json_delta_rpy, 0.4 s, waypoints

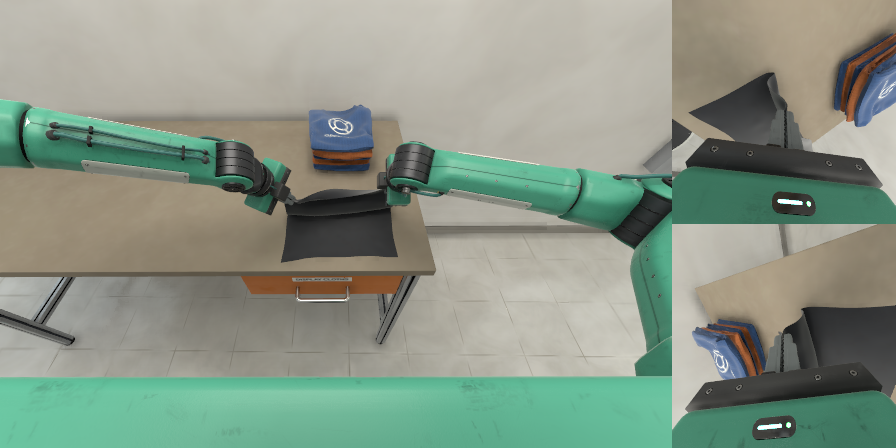R 637 -139 904, 56 0 -83, -83 1 -56, 2. L 597 118 909, 42 -32 -85, 75 -40 52, 2. Base. Head 0 52. Camera 131 0 1407, 61 0 -79, 0 -100 0

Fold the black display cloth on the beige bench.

{"right": {"position": {"x": -10.2, "y": -0.5, "z": -8.7}, "rotation": {"roll": 0.0, "pitch": -0.4, "yaw": 0.0}, "grip": 0.00}, "left": {"position": {"x": -10.6, "y": -1.0, "z": -8.4}, "rotation": {"roll": -0.3, "pitch": -0.7, "yaw": -1.9}, "grip": 0.00}, "base": {"forward": -0.1, "left": 0.0, "turn_left": 0.0}}
